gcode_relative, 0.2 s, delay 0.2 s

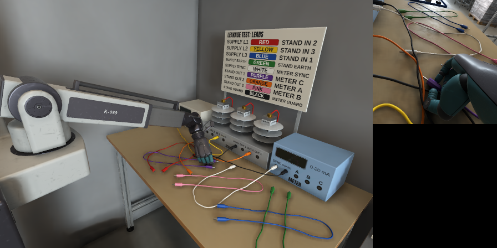R 652 -192 -4, 32 -21 -92, -69 -72 -8, 2, tips 18 32 103, 19 62 104, 6 36 86, -9 31 78, -18 32 70. Base. Camera -77 -676 557, 69 62 -38, 67 -74 1

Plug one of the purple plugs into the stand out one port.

G91 G1 X0.0 Y0.0 Z0.0 A0.0 B0.0 C0.0 S0.8
M100 (index) 0.9 -6.0 -1.9
